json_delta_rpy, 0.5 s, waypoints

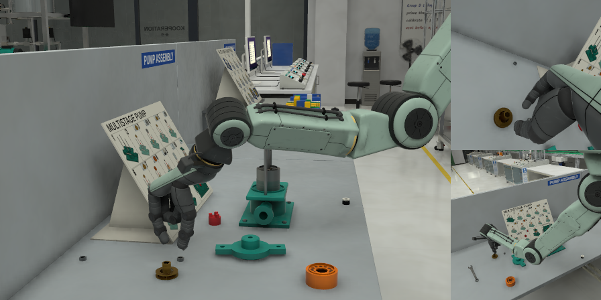R 724 222 70, 0 0 -100, 87 -49 0, 14, tips 20 33 148, 21 79 150, 8 53 90, -13 48 80. Base. Camera 432 1219 448, 18 -96 -20, -98 -18 -1

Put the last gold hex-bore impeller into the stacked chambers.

{"arm": {"position": {"x": 10.2, "y": 16.1, "z": -40.9}, "rotation": {"roll": 0.1, "pitch": -0.1, "yaw": 0.0}, "thumb": {"thumb_x": 0.1, "thumb_y": -0.1, "thumb_z": 0.0}, "index": {"index_x": -0.2, "index_y": 0.4, "index_z": 0.0}, "middle": {"middle_x": -0.1, "middle_y": -0.1, "middle_z": 0.5}, "ring": {"ring_x": 0.0, "ring_y": 0.0, "ring_z": -0.1}}, "base": {"forward": 0.1, "left": 0.0, "turn_left": 0.0}}
